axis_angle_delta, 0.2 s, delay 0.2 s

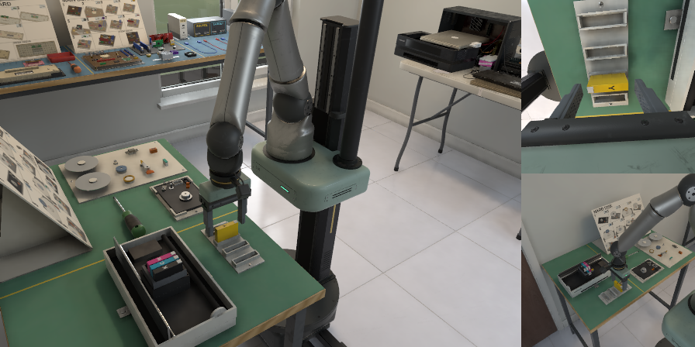R 400 217 49, 0 0 -100, 100 0 0, 77. Camera 805 908 677, -50 -69 -52, -82 57 3

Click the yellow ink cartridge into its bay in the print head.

position: 0.0 0.0 0.1; rotation: 0.03 -0.70 0.71 0.1; gripper: 4.6
